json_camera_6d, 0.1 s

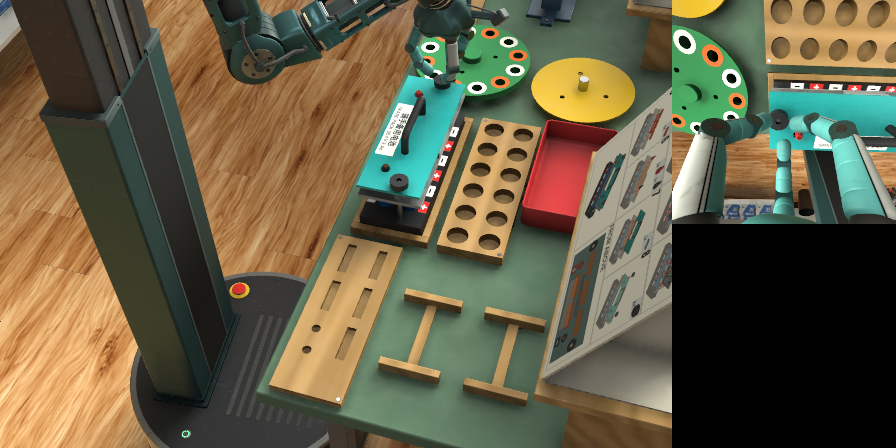R 183 -262 1535, 8 67 74, -74 54 -41, 27, tips 0 -24 150, 14 8 149, -21 12 151. Base. Camera 1114, -8 -67 -74
{"arm": {"position": [0.183, -0.262, 1.535], "rotation": [0.670, 0.510, -0.539, -0.738, 0.537, -0.409], "gripper": 0.027, "thumb": [0.000, -0.024, 0.150], "index": [0.014, 0.008, 0.149], "middle": [-0.021, 0.012, 0.151]}, "base": [0.000, 0.000, 0.000]}

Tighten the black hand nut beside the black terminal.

{"arm": {"position": [0.171, -0.254, 1.502], "rotation": [0.696, 0.494, -0.522, -0.715, 0.549, -0.433], "gripper": 0.034, "thumb": [0.000, -0.026, 0.152], "index": [0.022, 0.012, 0.152], "middle": [-0.022, 0.013, 0.152]}, "base": [0.000, 0.000, 0.000]}
